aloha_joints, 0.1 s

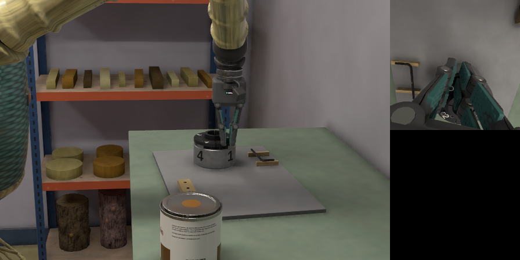R joints 122 18 50 108 115 56 -6, 672 20 96, 1 0 -100, -98 22 -1, 9. Torso joints 777. Base. Camera 300 -1291 517, 21 94 -29, 98 -21 2
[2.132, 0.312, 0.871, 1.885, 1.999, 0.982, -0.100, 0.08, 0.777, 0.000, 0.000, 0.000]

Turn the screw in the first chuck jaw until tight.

[2.139, 0.304, 0.864, 1.883, 2.021, 0.976, -0.006, 0.21, 0.777, 0.000, 0.000, 0.000]
